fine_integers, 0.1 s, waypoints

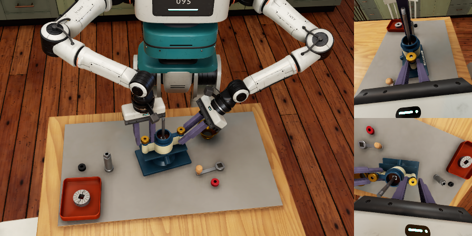R 464 -132 146, 0 0 -100, 26 -97 0, 36. L 425 -7 105, 22 -72 -66, -96 -29 0, 22. Base. Camera 1342 -95 1254, -66 5 -75, 4 100 3
46375,-13223,14576,-31136,-4109,48,3633,42474,-690,10470,20007,-14799,9014,2246,0,0,0

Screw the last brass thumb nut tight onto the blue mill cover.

46396,-13216,14626,-28490,-13256,-13,33,42486,-593,10560,19965,-14876,8890,0,25,4,12
